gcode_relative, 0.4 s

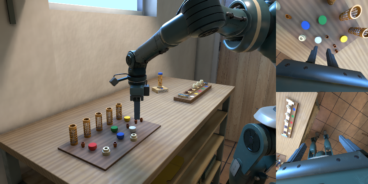R 399 -121 376, 0 0 -100, 0 -100 0, 110. L 65 579 73, 2 -1 -100, 99 -11 2, 30. Base. Camera -690 648 392, 95 -9 -29, -10 -100 0

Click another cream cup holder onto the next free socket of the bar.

T2 G91 G1 X-65.7 Y16.7 Z-12.6 A0.5 B0.3 C0.3 S30.0
